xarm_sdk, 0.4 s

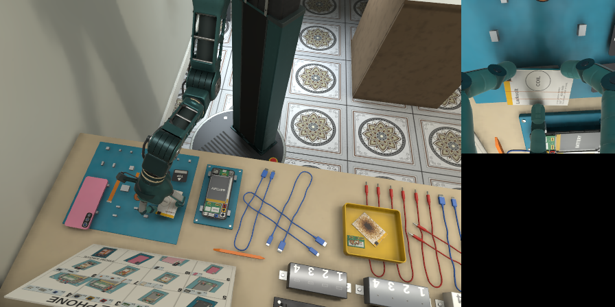R 507 223 42, -1 0 -100, -100 -8 1, 62, tips 0 -37 151, 32 19 152, -37 22 152. Base. Camera 546 582 860, -31 -37 -88, -75 67 -1
arm.set_servo_cartesian([507.4, 222.8, 42.0, 179.3, 0.0, -85.5])
arm.set_gripper_position(355)
arm.move_thumb(0.0, -36.6, 151.2)
arm.move_index(32.5, 18.8, 151.9)
arm.move_middle(-37.5, 21.6, 152.2)
base.move(0.0, 0.0, 0.0)

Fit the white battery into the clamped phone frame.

arm.set_servo_cartesian([482.5, 233.8, 55.6, 178.9, 0.2, -85.1])
arm.set_gripper_position(269)
arm.move_thumb(0.0, -34.2, 150.7)
arm.move_index(27.2, 15.9, 150.1)
arm.move_middle(-27.2, 15.7, 150.4)
